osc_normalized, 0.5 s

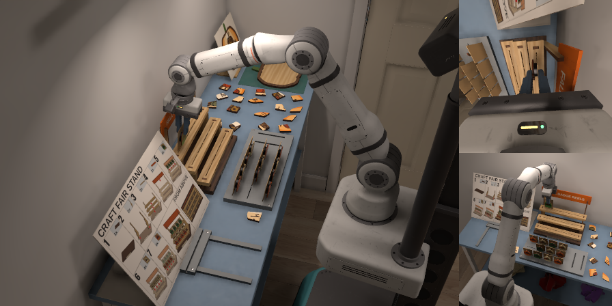R 664 43 987, 8 0 -100, 99 13 8, 12. Camera 1 1181 2010, 31 -69 -65, -92 -40 -1

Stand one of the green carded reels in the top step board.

[0.000, 0.000, -0.033, 0.000, 0.000, 0.000, 1.00]
